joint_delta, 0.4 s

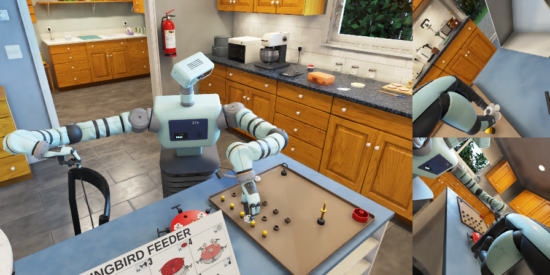R joints 57 83 -15 66 -87 135 56, 481 -411 201, 0 43 -91, -1 91 43, 0, tips 18 37 67, 15 40 105, 5 37 63. L joints 92 48 -57 80 85 -107 102, 684 179 103, 0 0 -100, -93 -36 0, 4, tips 13 -27 104, 14 -50 106, 6 -38 53. Torso joints 157. Base. Camera 1383 -22 752, -89 8 -45, 9 100 -1

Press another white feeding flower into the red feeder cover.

R500501501500501500501500t501500500i500500500m500500500 L531391500439468570379496t501490497i501510496m500500500 B500500500
